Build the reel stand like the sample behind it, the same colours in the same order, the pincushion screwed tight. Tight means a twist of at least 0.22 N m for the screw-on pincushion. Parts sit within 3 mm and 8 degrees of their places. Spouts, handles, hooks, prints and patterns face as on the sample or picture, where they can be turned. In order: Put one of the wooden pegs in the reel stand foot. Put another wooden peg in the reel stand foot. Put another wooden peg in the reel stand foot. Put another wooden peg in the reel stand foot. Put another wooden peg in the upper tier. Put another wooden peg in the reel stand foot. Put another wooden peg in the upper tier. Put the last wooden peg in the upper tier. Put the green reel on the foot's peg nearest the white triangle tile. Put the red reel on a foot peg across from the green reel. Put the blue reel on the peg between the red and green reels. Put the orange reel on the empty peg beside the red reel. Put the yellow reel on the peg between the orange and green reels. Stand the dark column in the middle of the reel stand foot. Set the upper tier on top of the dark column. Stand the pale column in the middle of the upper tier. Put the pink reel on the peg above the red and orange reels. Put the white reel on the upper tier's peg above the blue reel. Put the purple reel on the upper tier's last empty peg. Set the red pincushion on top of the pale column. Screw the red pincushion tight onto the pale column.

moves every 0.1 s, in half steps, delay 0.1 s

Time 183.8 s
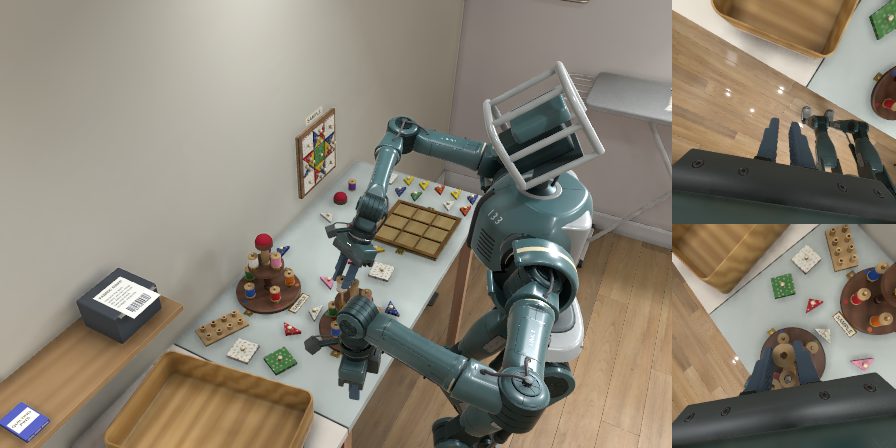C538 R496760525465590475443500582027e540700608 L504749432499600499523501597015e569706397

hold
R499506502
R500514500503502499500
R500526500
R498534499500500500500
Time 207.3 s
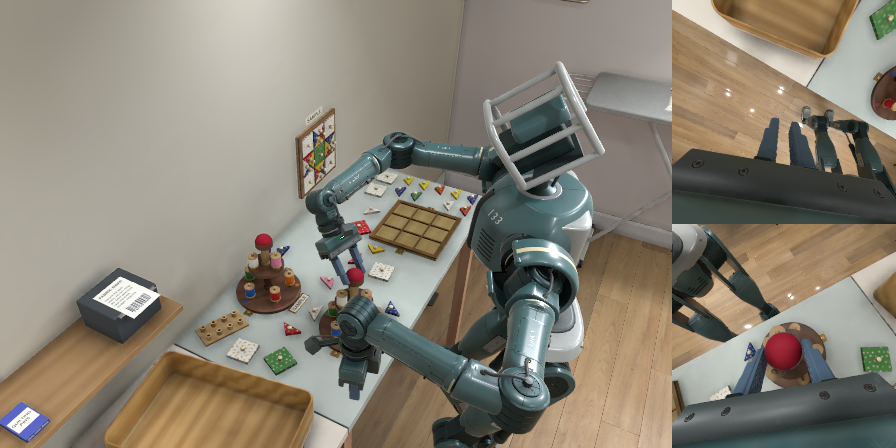C538 R506761530538584462429501430049e538709604 L504749432499600499523501597015e569706397

hold
R500500500
R500500500502500501500
R500502500505500503500
R500502500511500509500
R500502500517500518500
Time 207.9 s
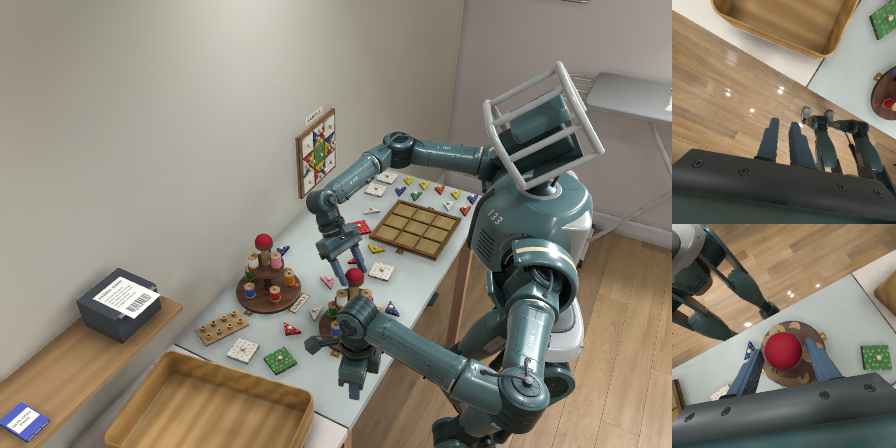C538 R506761530537586464429501430058e538709603 L504749432499600499523501597015e569706397

R500502500521500523500
R500502500523500524500
R499504502525500525500
R499502502525500525500
R500502500525500525500
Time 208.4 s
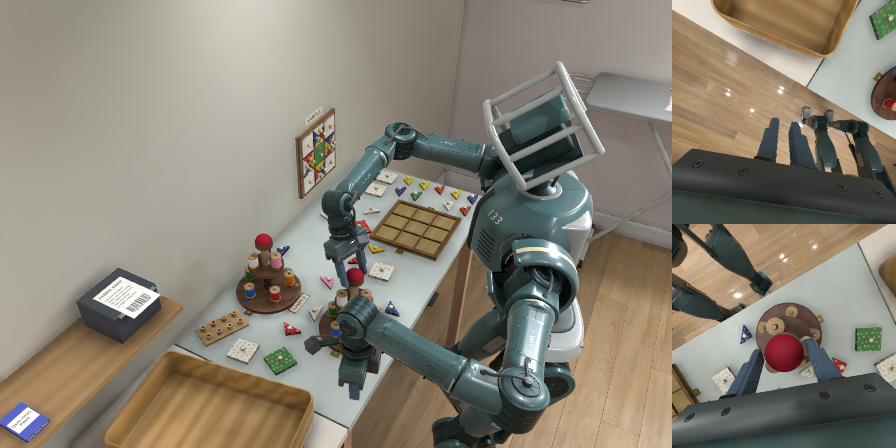C538 R506762530518597483429501430058e538701601 L504749432499600499523501597015e569706397

R500500500524500522500
R499500502519500519500
R499500502513500513500e503474480
R500500500507500507500
hold
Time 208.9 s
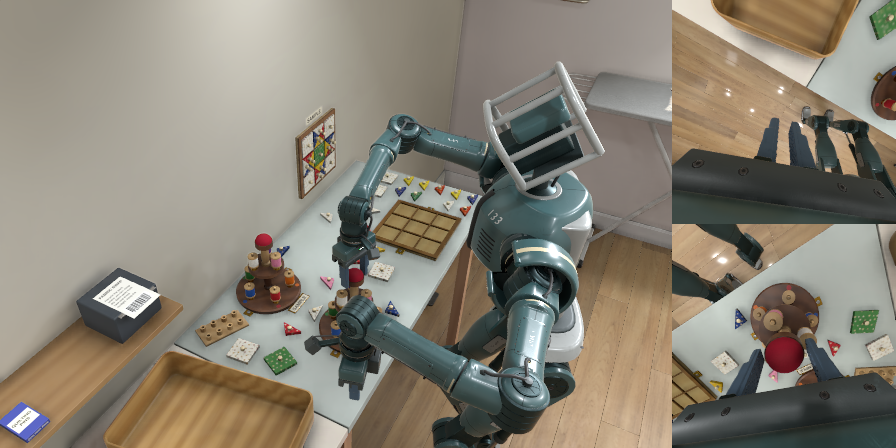C538 R505762530501600500429501430058e538692596 L504749432500600499523501597015e569706397

hold
hold
R500500500500458500500
R498500499500418500500
R498500499500402500500
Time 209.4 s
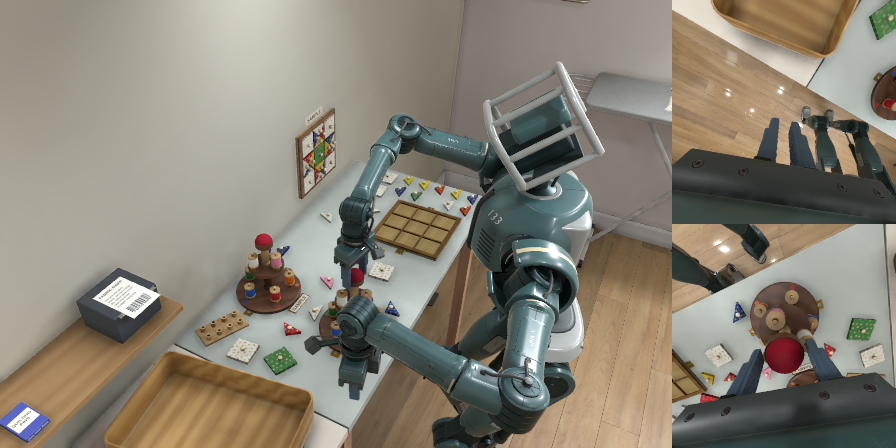C538 R505762530500600501444501417058e538692595 L504749432499600499523501597015e569706397

R499500502500402500500
R500500500500400500500
R500500500500406500500e499506502
R500500500500442500500
R500500500500478500500
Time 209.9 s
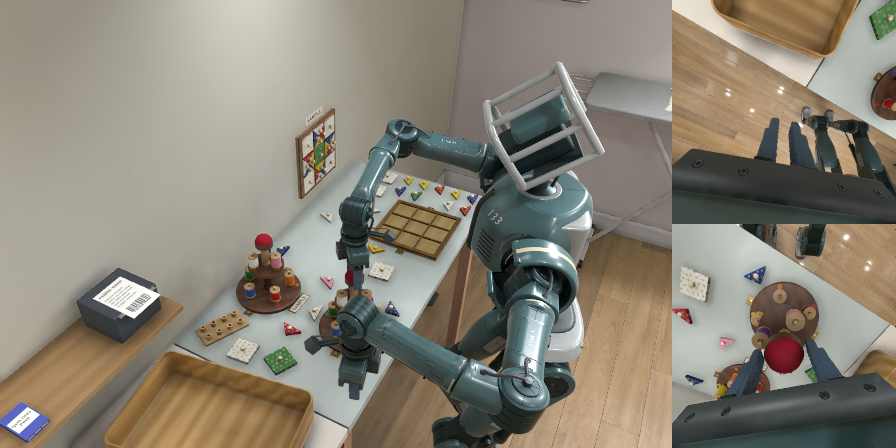C538 R505762530500600501526501403058e538696596 L504749432499600499523501597015e569706397

hold
R500500500500500500493
hold
R500500500500502500493
hold
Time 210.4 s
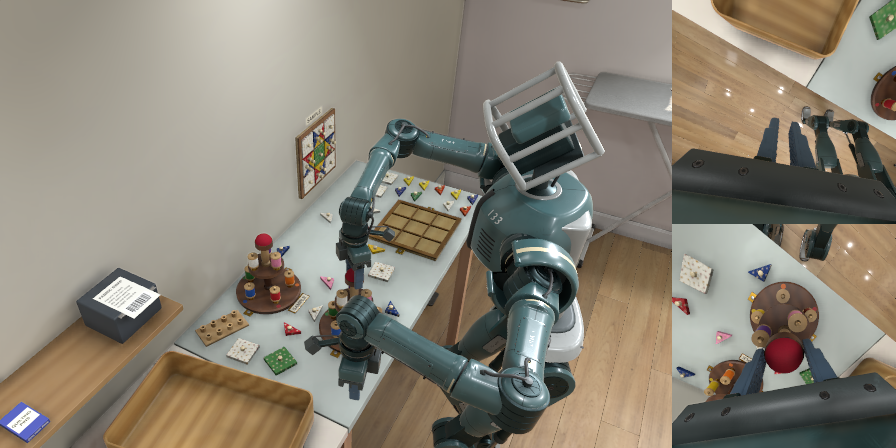C538 R505762530500600501530501405049e538696596 L504749432499600499523501597015e569706397

R500500500500500500493
hold
R500500500500506500500
R500502500500544500500
R500502500500584500500
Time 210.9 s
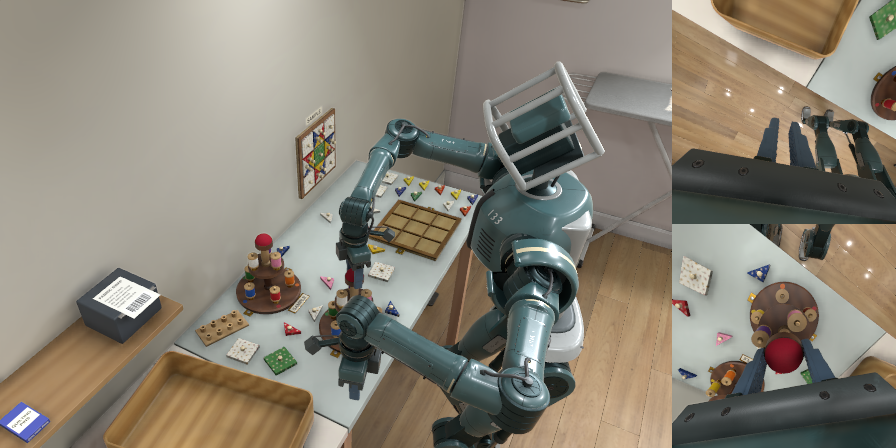C538 R505762530500600501525501403049e538696596 L504749432499600499523501597015e569706397

R500504500500604500500
R500504500500608500500
R500504500500608500500e503482495
R500504500500606500500
R500504500502606501500
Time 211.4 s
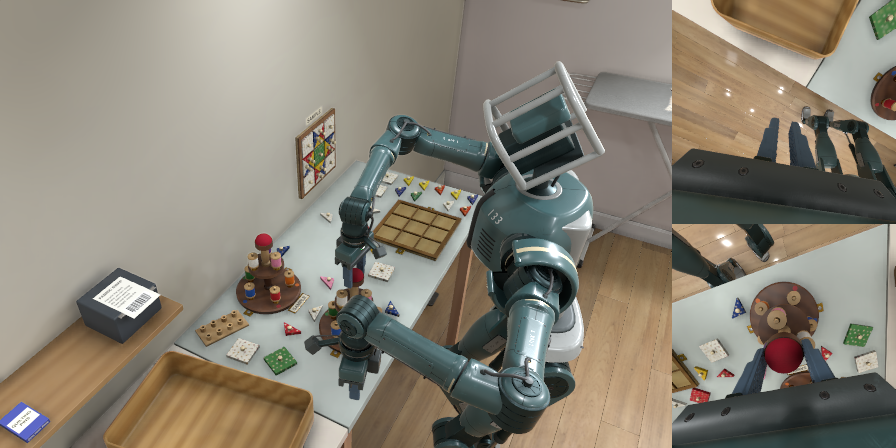C538 R505762530500600500436500423049e538693595 L504749432499600499523501597015e569706397

R500504500502608501500
R500504500500610500500
R500504500500608500500
R500504500502608501500e505480489
R500504500502606501500
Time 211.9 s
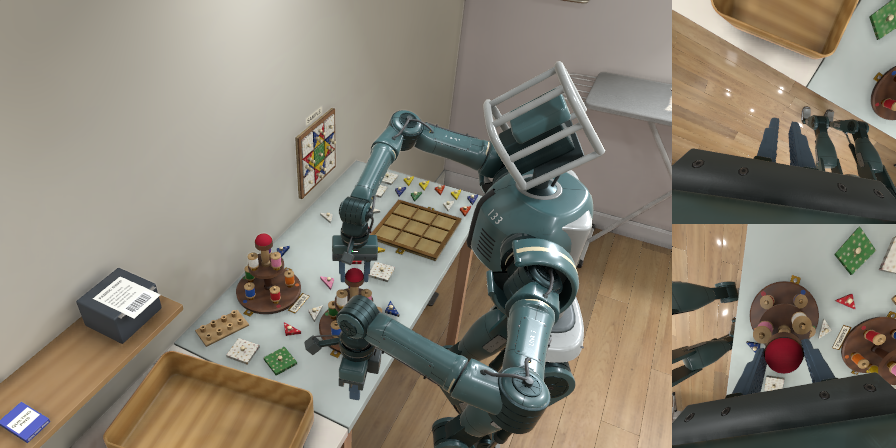C538 R505762530500600500401500510049e539689594 L504749432499600499523501597015e569706397

R500504500502608501500
R500504500502608501500e507478485
R499504502502608501500
R499504502503608499500
R499504502503608499500
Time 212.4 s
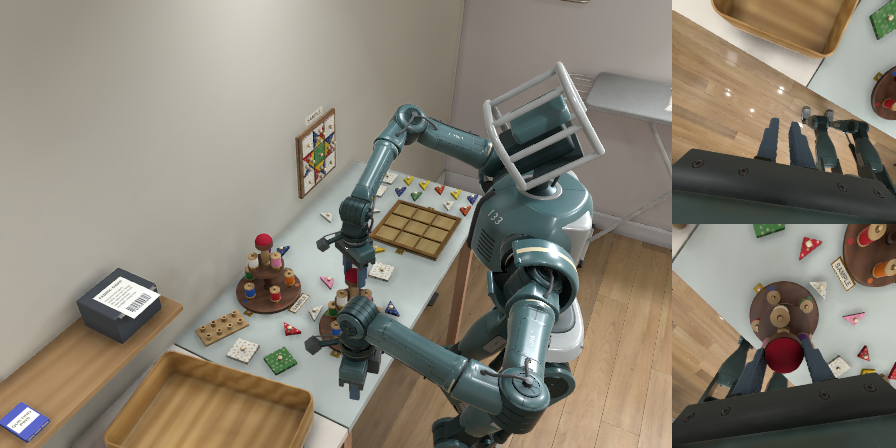C538 R505762530500600500454500589049e541683591 L504749432499600499523501597015e569706397

R499504502502608501500e508474479
R499506502502608501500
R499506502503608499500
R499506502503606499500
R499506502503606499500
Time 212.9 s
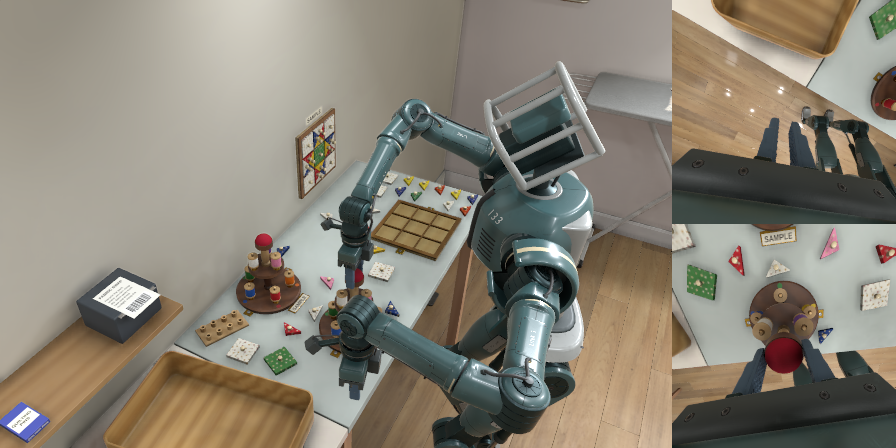C538 R505761530500600500548500588049e543677587 L504749432499600499523501597015e569706397

R499506502503608499500
R499506502503608499500
R501506503503608499500
R501506503503602499500
R501506503503566499500
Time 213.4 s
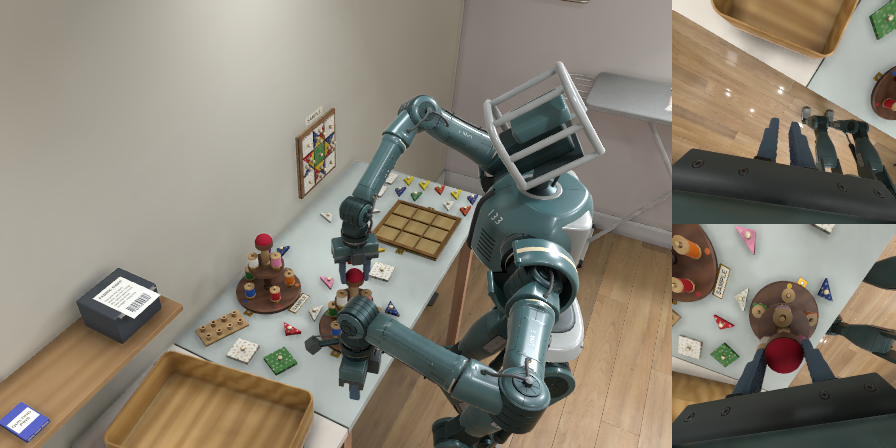C538 R505761530500600500600500500049e547670580 L504749432499600499523501597015e569706397

hold
hold
hold
R501506503501500498510
R501506503501500498508
hold
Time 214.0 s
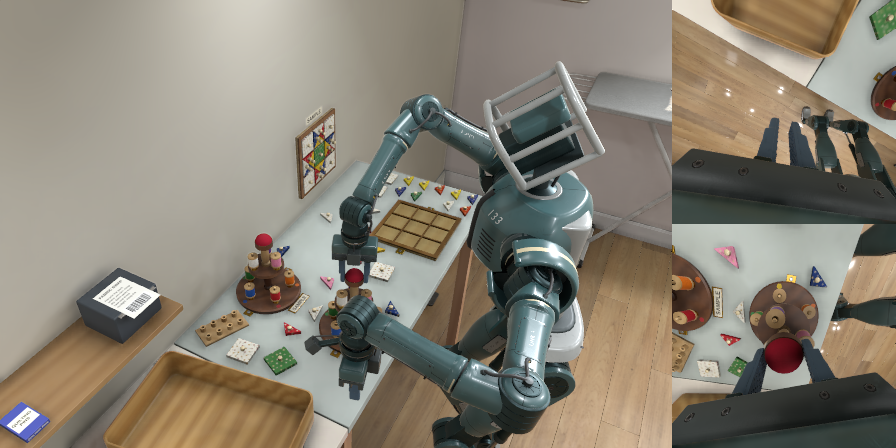C538 R505761530500600500599500489049e547669579 L504749432499600499523501597015e569706397

hold
R500498500502474501500
R500498500500432500500
R500498500499400497500e487518520
R498498499498390499500
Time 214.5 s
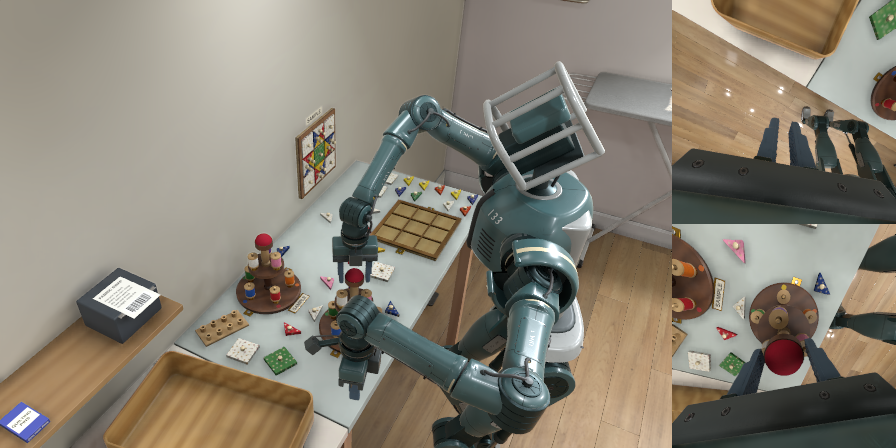C538 R505762530500600501599500512057e546671581 L504749432499600499523501597015e569706397

R499500497500390500500
R500500500500390500500
R500500500500388500500
R500500500498390499500
R500500500498390499500
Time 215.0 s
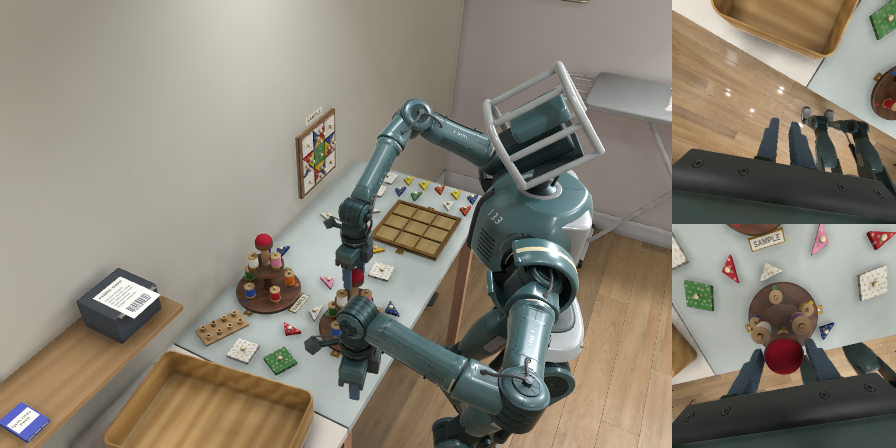C538 R505762530500600501542499591057e543677587 L504749432499600499523501597015e569706397

R500500500498388499500
R500500500500390500500
R500500500500390500500e495518511
R500500500498392499500
R500500500498390499500
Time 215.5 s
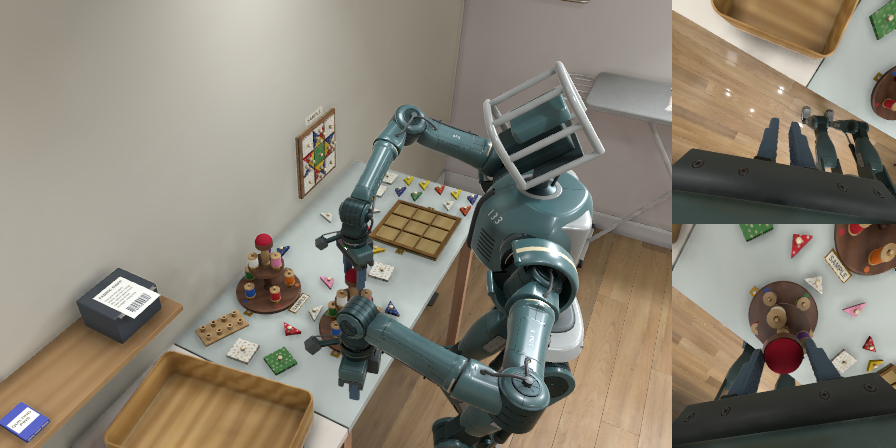C538 R505762530500600501446499584057e540684591 L504749432499600499523501597015e569706397

R500500500500390500500
R500500500500388500500e496514507
R500500500498390499500
R500500500498390499500
R500500500498388499500
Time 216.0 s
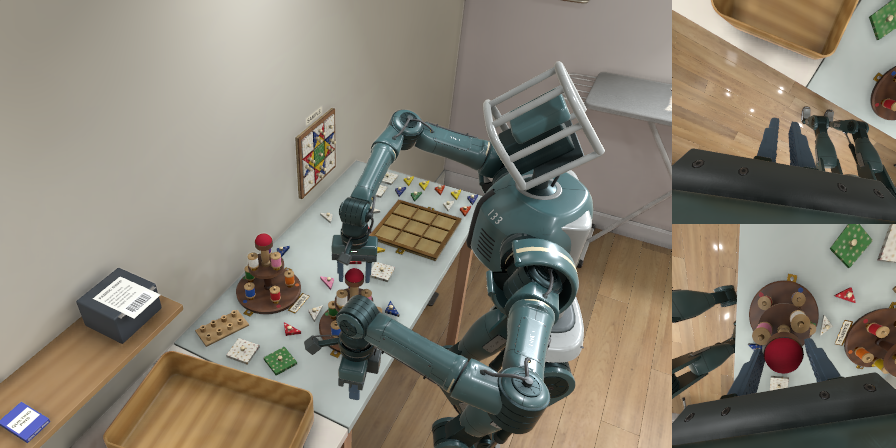C538 R505762530500600501400500499057e539689594 L504749432499600499523501597015e569706397

R500500500500388500500
R500500500500390500500
R500500500500388500500e497510501
R500500500500390500500
R500500500498390499500
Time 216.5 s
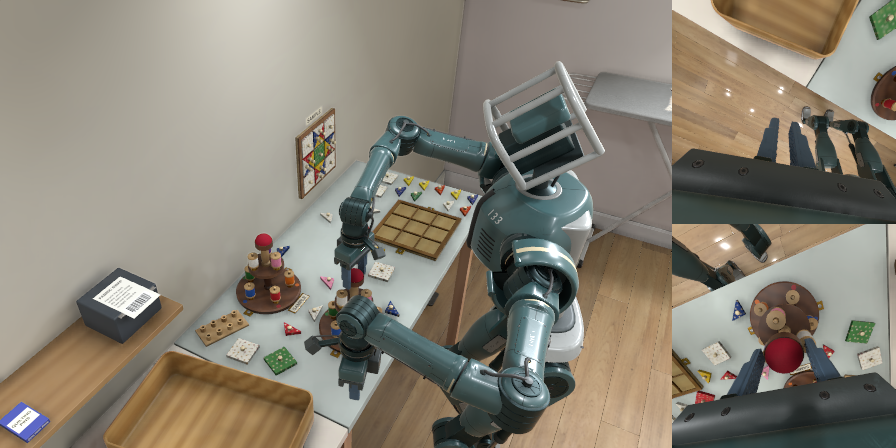C538 R505762530500600501448501414057e538693596 L504749432499600499523501597015e569706397

R500500500498414499500
R500500500500456500500
hold
hold
R500500500500500500493
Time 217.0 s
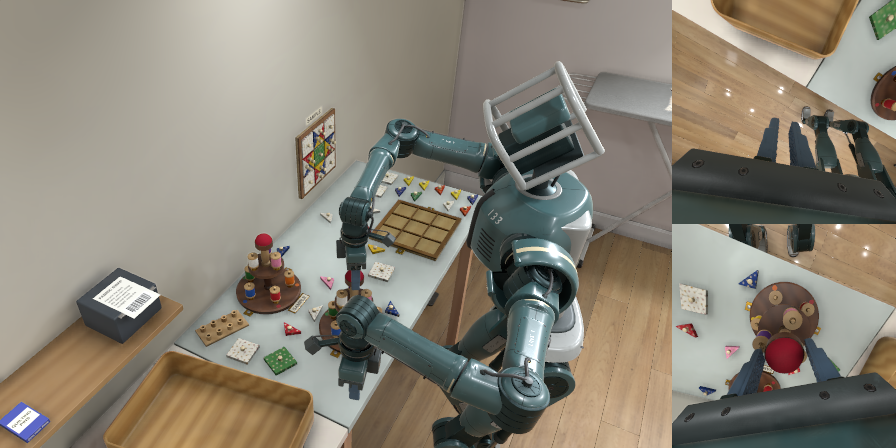C538 R505762530500600500505500400057e538696596 L504749432499600499523501597015e569706397

hold
R500500500500500500493
hold
R500500500500500500493
hold
R500500500500524500500
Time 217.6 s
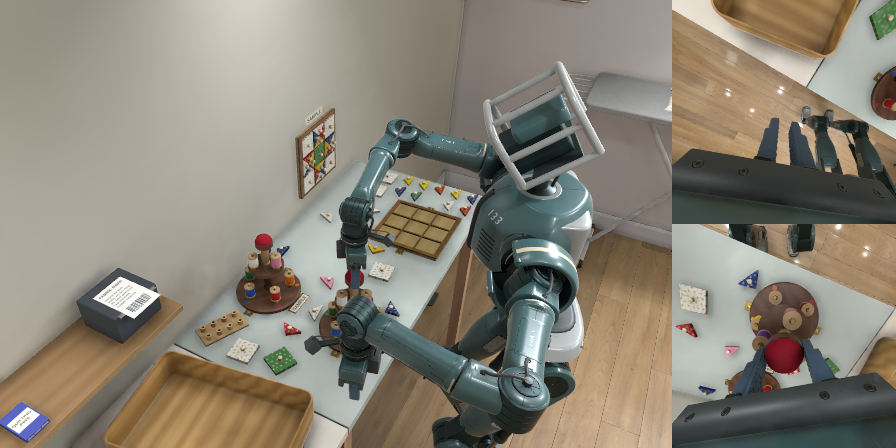C538 R505762530500600500506500400049e538696596 L504749432499600499523501597015e569706397

R500500500500566500500
R500502500500596500500e501486494
R500502500502604501500
R500502500502606501500
R500502500501608498500
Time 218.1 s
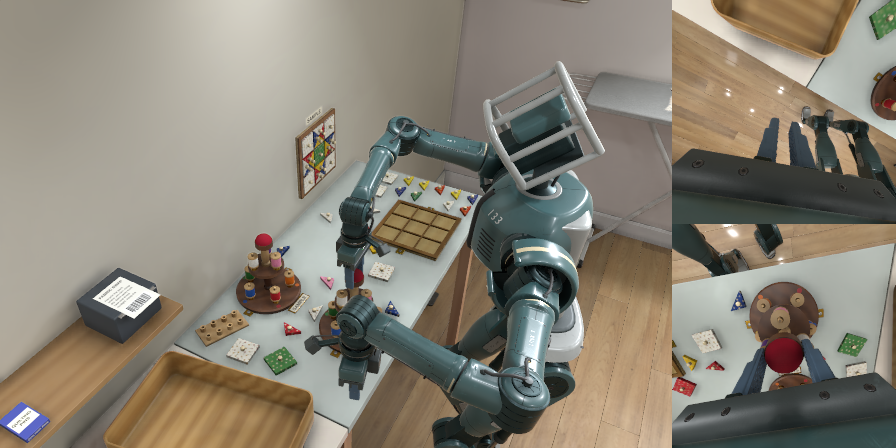C538 R505762530500600500448500414049e538693596 L504749432499600499523501597015e569706397

R500502500501608498500e504482493
R500502500503608499500
R499502502503606499500
R500502500500606500500
R500502500500608500500
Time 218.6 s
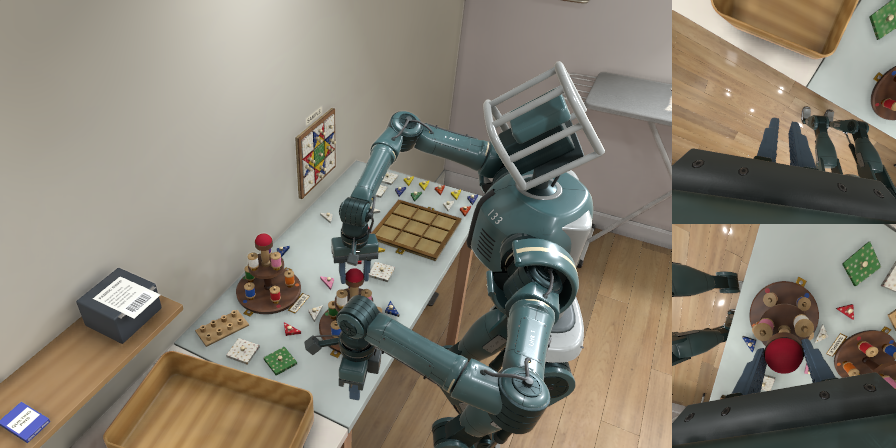C538 R505762530500600501400500496049e539689594 L504749432499600499523501597015e569706397

R500502500500608500500e505480489
R500502500502606501500
R499502502503606499500
R499502502500608500500
R499502502502606501500e508476484
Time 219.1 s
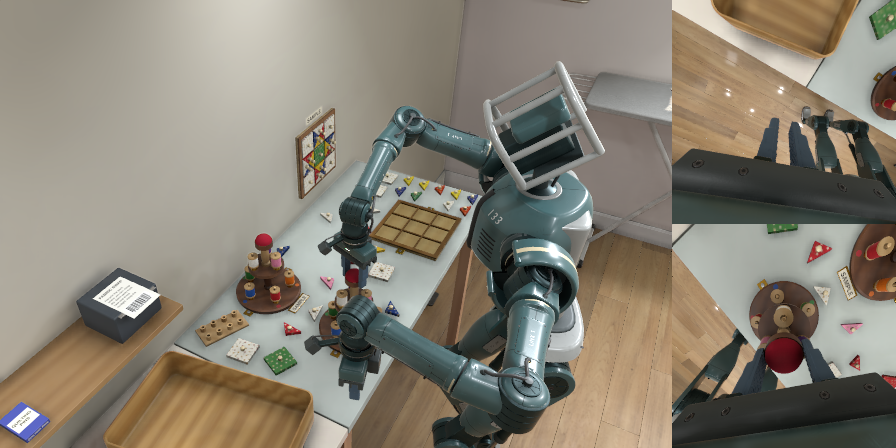C538 R505762530500600500450500586049e541683591 L504749432499600499523501597015e569706397

R499502502502606501500
R499502502502608501500
R499502502503608499500
R499504502503608499500
R499504502503610499500
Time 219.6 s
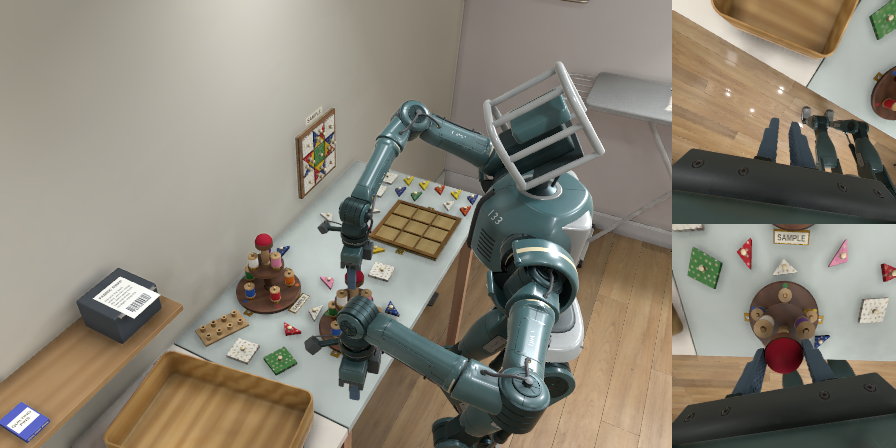C538 R505762530500600500534500594049e542678588 L504749432499600499523501597015e569706397

R499504502503608499500
R501504503503608499500e515472469
R501504503503606499500
R501504503503606499500
R501504503503608499500
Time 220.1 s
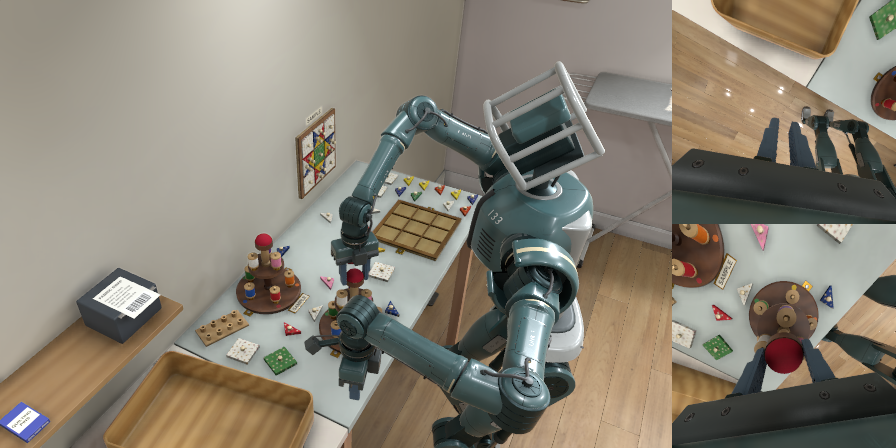C538 R505762530500600500597500523049e546671582 L504749432499600499523501597015e569706397

R499504502503586499500
R499504502503542499500
hold
hold
R499504502501498498510
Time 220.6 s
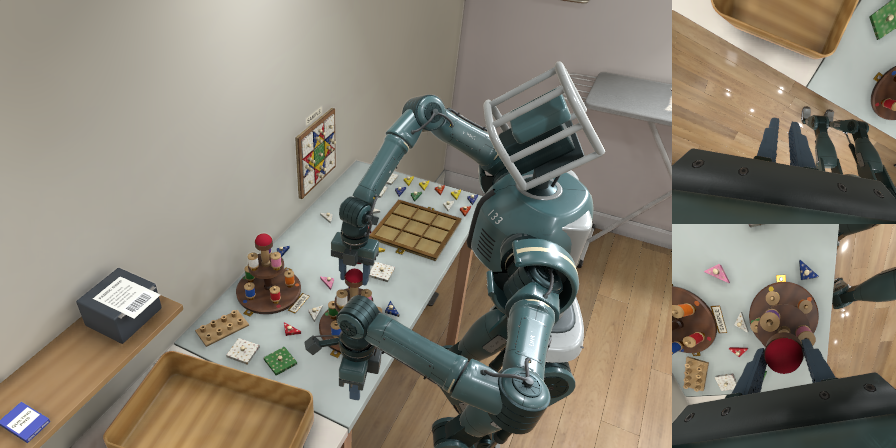C538 R505762530500600500594500465049e549668577 L504749432499600499523501597015e569706397

R499504502501498498508
hold
R500500500
R501498498500492500500
R501498498500456500500
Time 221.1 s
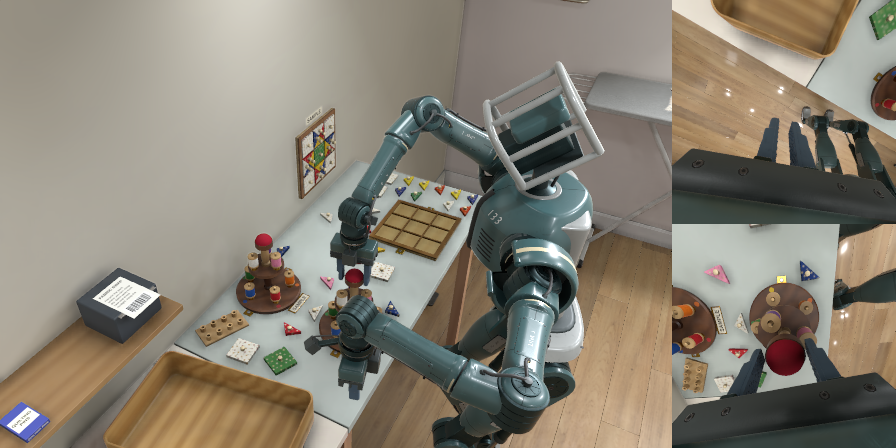C538 R505762530501600501594500466057e548668577 L504749432499600499523501597015e569706397

R500500500500418500500
R500500500498398499500
R500500500498394499500
R500500500498394499500
R500500500500394500500
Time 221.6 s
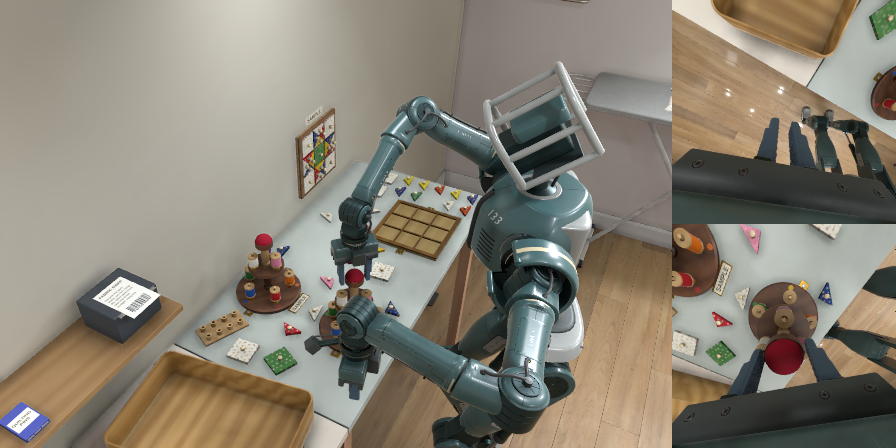C538 R505762530501600501594499534057e545673583 L504749432499600499523501597015e569706397

R500500500500394500500
R500500500498392499500
R500500500498392499500
R500500500500394500500
R501500498500394500500e494516510
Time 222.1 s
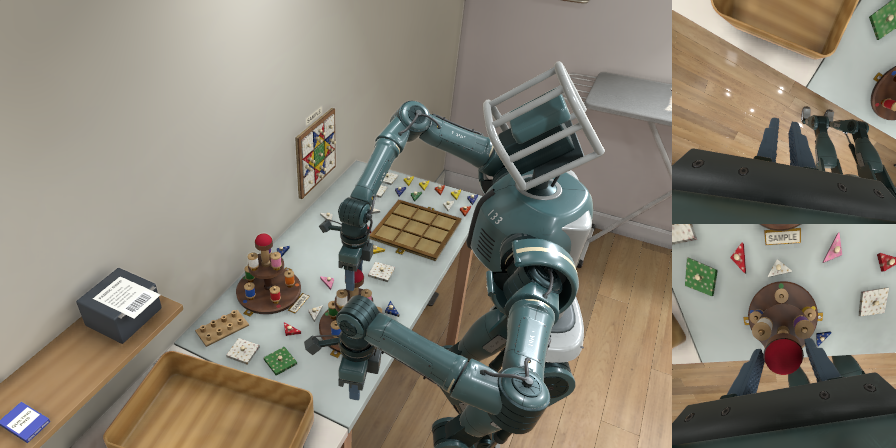C538 R505762530501600501525499597057e542680589 L504749432499600499523501597015e569706397

R501500498498394499500
R500500500498394499500
R500500500498392499500
R500500500498394499500
R500500500500394500500
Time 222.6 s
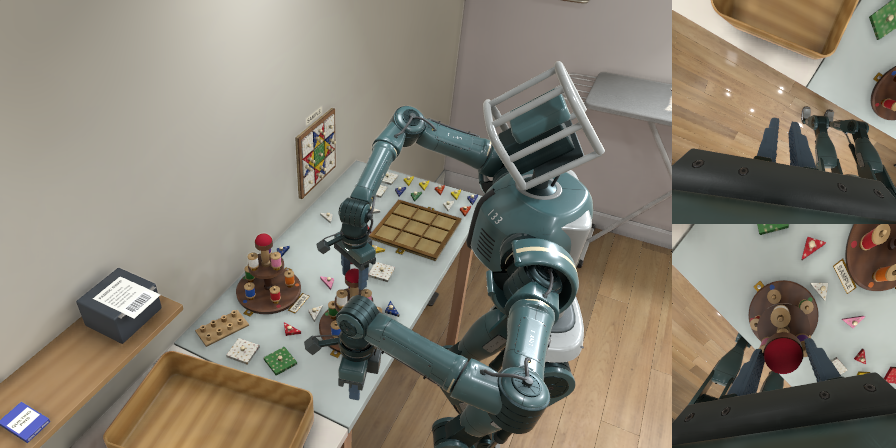C538 R505762530500600501433500574057e540685592 L504749432499600499523501597015e569706397

R498500499500394500500e497514505
R500500500498394499500
R500500500498394499500
R500500500500394500500
R500500500500394500500
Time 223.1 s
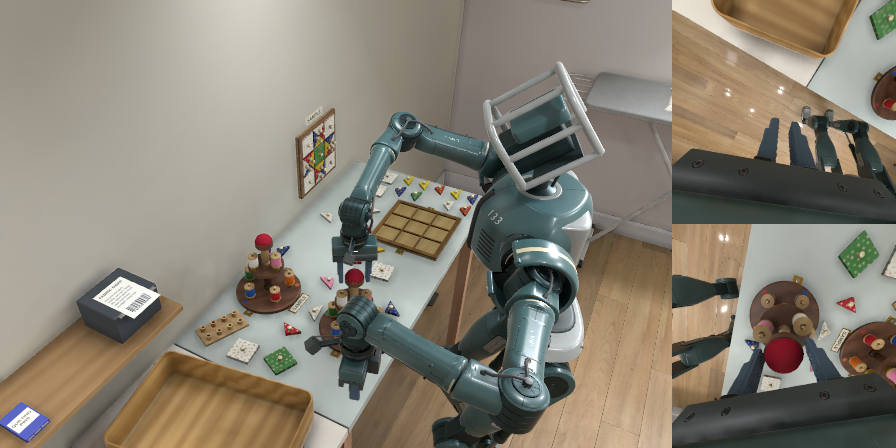C538 R505762530501600501401501486057e539690594 L504749432499600499523501597015e569706397

R500500500500394500500e498510503
R500500500498394499500
R500500500498392499500
R500500500500394500500
R498500499500402500500
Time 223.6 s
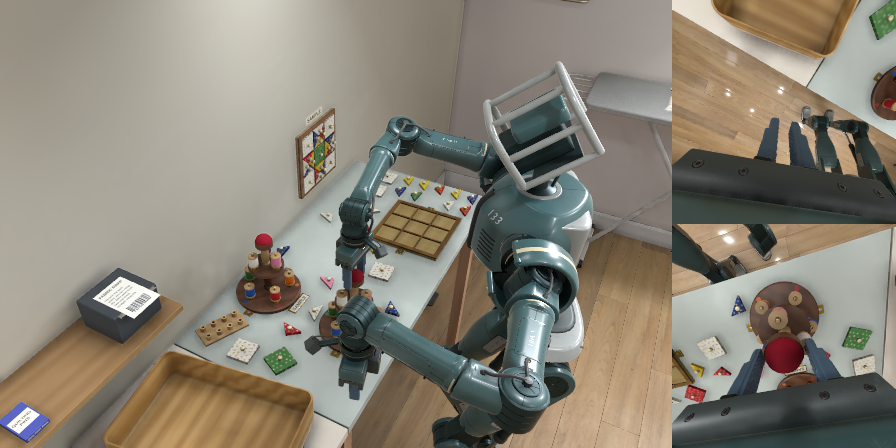C538 R505762530501600501456501410057e538694596 L504749432499600499523501597015e569706397

R500500500500438500500
R500500500500476500500
R500500500500496500500
R501500498500500500493
hold
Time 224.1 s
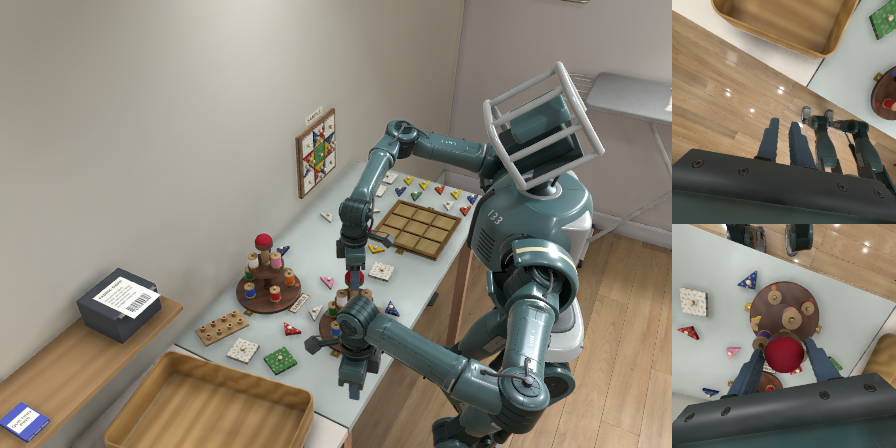C538 R505762530500600501502501400057e537696596 L504749432499600499523501597015e569706397

R500500500
R500500500500500500493
hold
R500500500500500500493
R500500500500508500500
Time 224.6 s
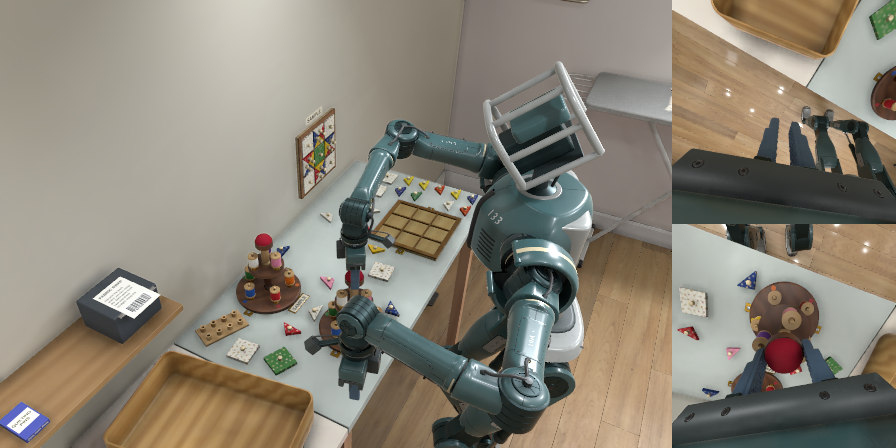C538 R505762530500600501502501400049e537696596 L504749432499600499523501597015e569706397

R500500500500544500500e502488497
R500500500500584500500
R500500500500602500500
R500500500500606500500
R500500500500606500500
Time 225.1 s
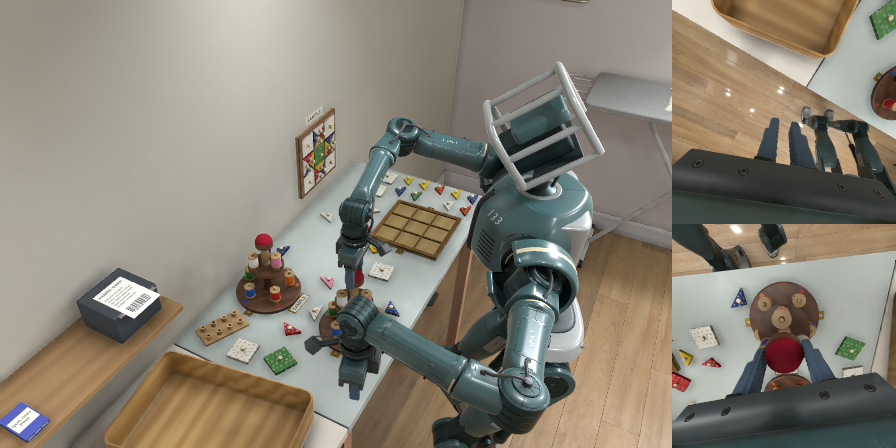C538 R505762530500600500453501412049e538694596 L504749432499600499523501597015e569706397

R500500500502610501500
R500500500502608501500e504480490
R500502500500608500500
R500502500500608500500
R500502500502608501500
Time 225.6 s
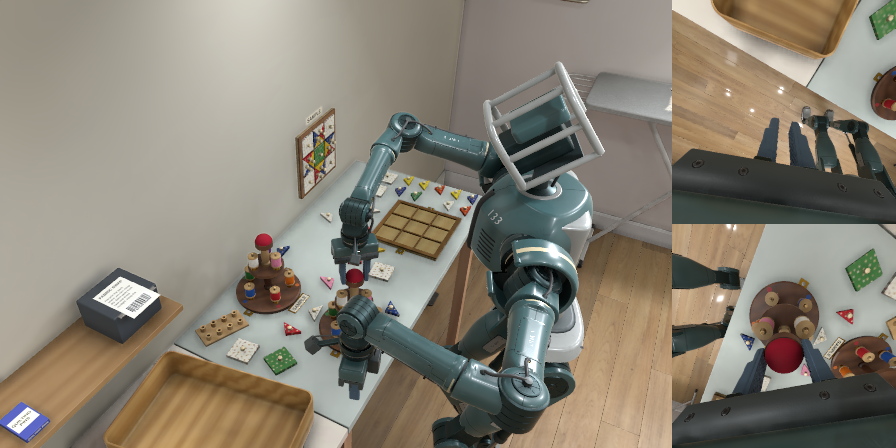C538 R505762530500600500400500499049e539689594 L504749432499600499523501597015e569706397

R500502500502608501500e505478489
R500502500500608500500
R500502500502608501500
R500502500503608499500
R499502502503608499500e508476484
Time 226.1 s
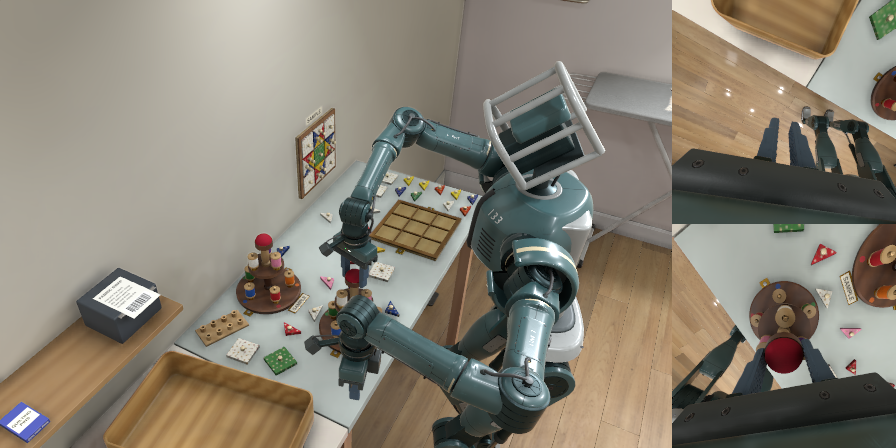C538 R505762530500600500436500577049e540685592 L504749432499600499523501597015e569706397

R499502502502608501500
R499502502502606501500
R499502502503608499500
R499502502503608499500
R499502502503606499500
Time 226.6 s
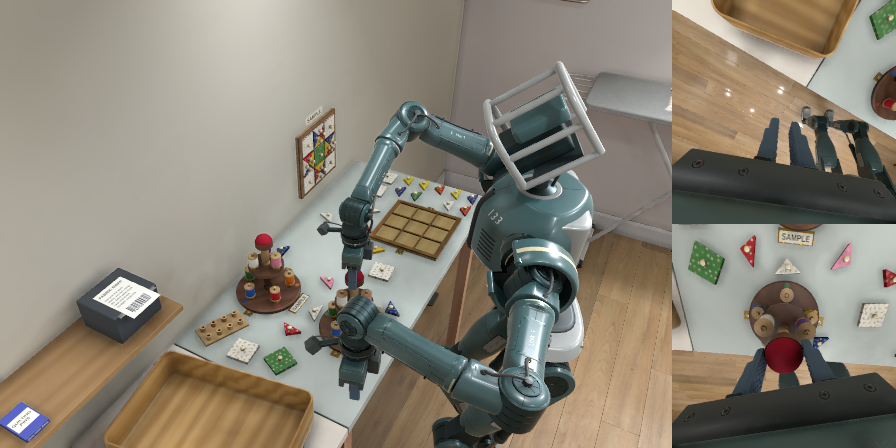C538 R505762530500600500529500596049e542679589 L504749432499600499523501597015e569706397

R499502502503608499500
R499504502503608499500
R499504502503608499500e516472467
R501504503504608498500
R501504503504606498500
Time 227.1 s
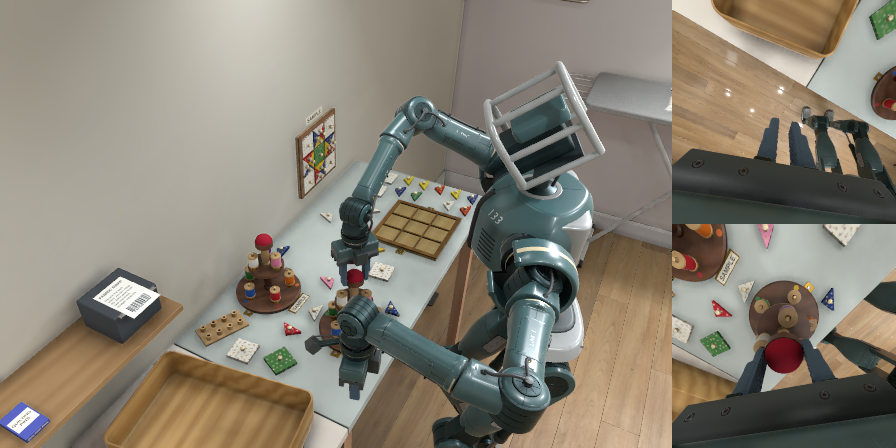C538 R505762530500600499596500528049e545673583 L504749432499600499523501597015e569706397

R501504503503600499500
R501504503503562499500
R501504503503526499500
hold
hold
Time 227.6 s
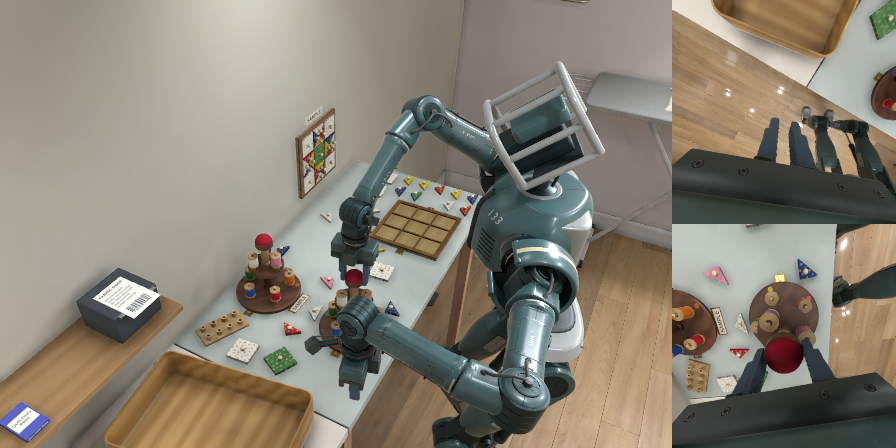C538 R505762530500600500593500462049e548668577 L504749432499600499523501597015e569706397

R501504503501498498510
R501504503501498498508
hold
hold
R498498499500492500500
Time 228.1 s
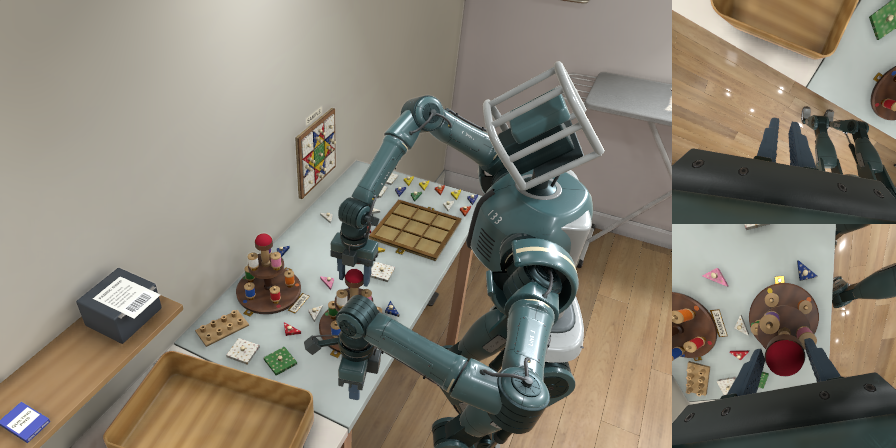C538 R505763530501600500592500462057e548669577 L504749432499600499523501597015e569706397

R498498499500456500500
R500500500500416500500
R502500501500396500500
R501500498498392499500
R500500500498394499500
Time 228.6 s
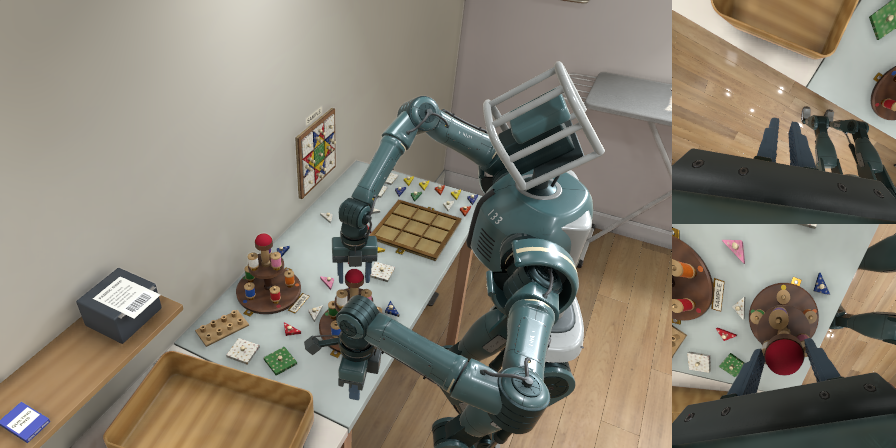C538 R505762530500600501599500512057e546672581 L504749432499600499523501597015e569706397

R500500500498394499500
R500500500500392500500
R500500500500392500500
R500500500498392499500
R500500500498392499500
